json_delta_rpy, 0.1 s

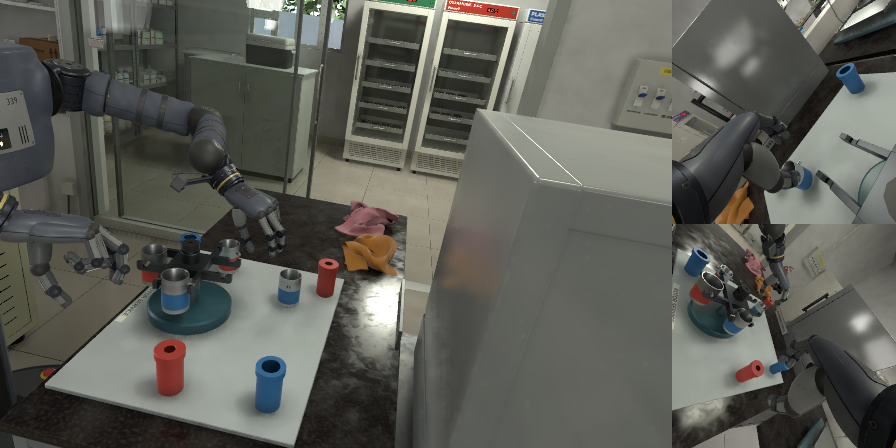R 526 -270 227, 34 6 -94, 53 81 24, 52, tips 15 13 124, 24 80 125, 6 80 125, -10 40 66, -21 39 59. L 655 58 165, 31 3 -95, -90 32 -29, 52, tips 15 -13 125, 24 -80 125, 6 -80 126, -10 -40 66, -21 -39 60. Camera 935 -724 599, -16 90 -40, 97 23 13

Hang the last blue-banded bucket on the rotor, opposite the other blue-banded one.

{"right": {"grip": 0.54}, "left": {"position": {"x": 11.3, "y": 13.0, "z": -4.4}, "rotation": {"roll": -1.6, "pitch": -0.2, "yaw": 6.3}}}
